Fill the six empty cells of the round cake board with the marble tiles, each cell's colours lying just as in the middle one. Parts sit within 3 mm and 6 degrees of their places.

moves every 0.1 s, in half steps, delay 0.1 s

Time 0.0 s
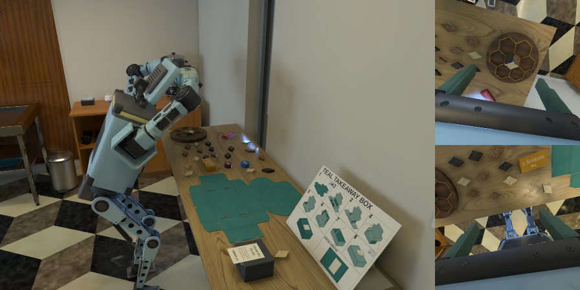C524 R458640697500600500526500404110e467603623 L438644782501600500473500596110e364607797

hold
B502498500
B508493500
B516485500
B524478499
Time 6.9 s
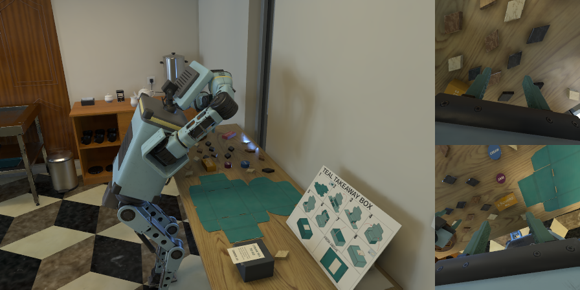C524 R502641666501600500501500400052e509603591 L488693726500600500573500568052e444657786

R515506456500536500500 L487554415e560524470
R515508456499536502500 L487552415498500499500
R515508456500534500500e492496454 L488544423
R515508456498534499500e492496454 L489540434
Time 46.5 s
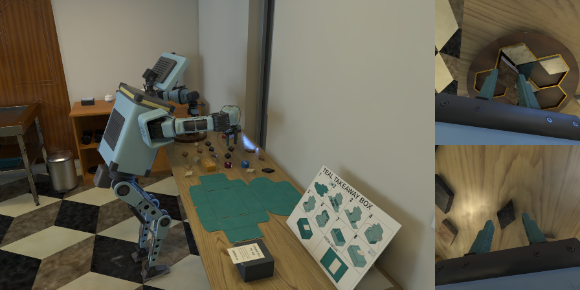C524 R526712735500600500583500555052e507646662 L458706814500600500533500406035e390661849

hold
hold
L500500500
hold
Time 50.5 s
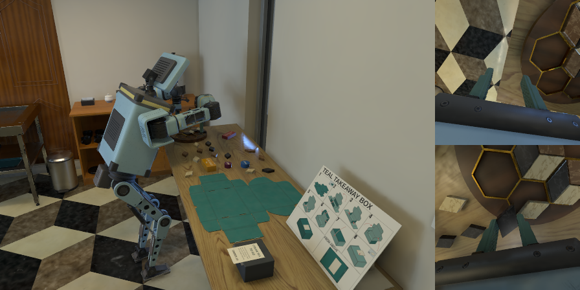C524 R472705783500600500482500598035e492645710 L427702831500600500528500404052e354658855

R471514525503474500500
R488512513501486498500
R496506505500494500500
hold
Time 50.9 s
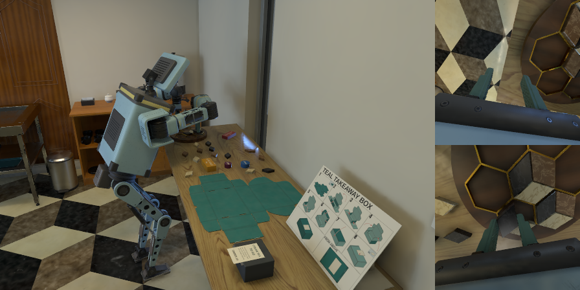C524 R468708787500600500469500595035e490647714 L427702831500600500528500404052e354658855

hold
hold
R501510498e499496502
R501518498e500500500
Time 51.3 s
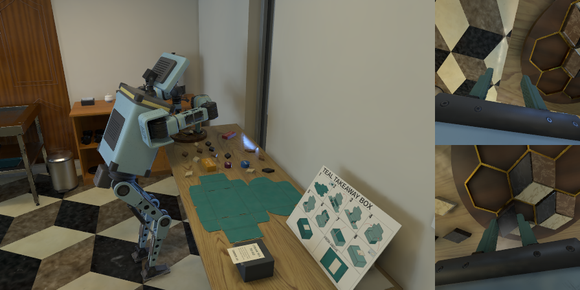C524 R468708787500600500469500595035e490646713 L427702831500600500528500404052e354658855

R500520500
R501520498
R501516498
R500512497
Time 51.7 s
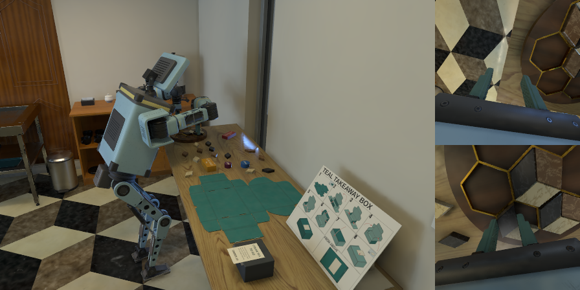C524 R468712786500600500469500595035e490648714 L427702831500600500528500404052e354658855

R498506499
hold
hold
R500502500500500500510
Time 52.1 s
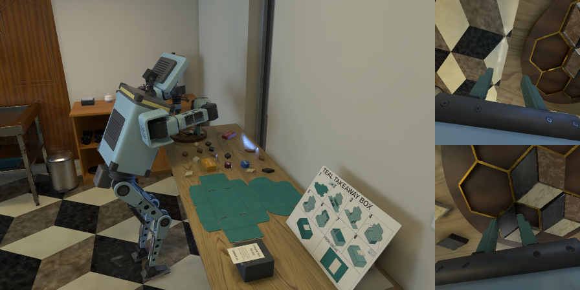C524 R468713786500600500469499595035e490649713 L427702831500600500528500404052e354658855

R500502500500500500508
hold
hold
R501496498 L502500497
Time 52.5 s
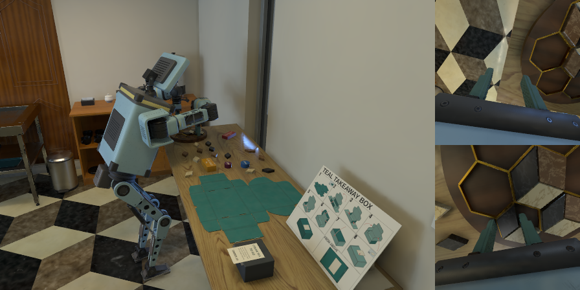C524 R468714786500600500469499595043e490649713 L427702831500600500528500404052e354658855

R502480497 L508500479500504500500
R509462494500502500509 L518500456500510500500e534496501
R527460478500504500500 L531500433500516500500e558496499
R549470459498508499500 L540502415500520500500e582502494
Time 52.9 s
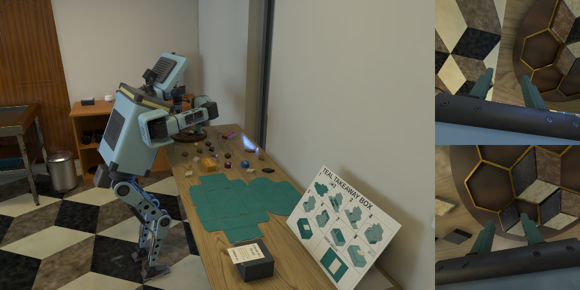C524 R470707784500600500471500596052e492645710 L431702822500600500521500402052e362658855

R567484445500516500500 L542504404502522501500e593504490
R575494437499520502500 L544502403500522500500
R581498433499520502500 L545502401500522500500
R579502432500520500500 L545506401500522500500
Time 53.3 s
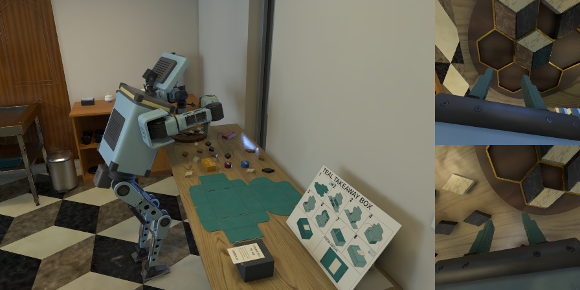C524 R486705771500600500484500599052e500644696 L440703801500600501504501400052e384659851

R579502432500520500500 L546506399500522500500
R581500433498520499500 L545504401498522499500e600498448
R579500435498522499500 L544504403498522499500e592496444
R581498433500522500500 L543504400500522500500e591498436
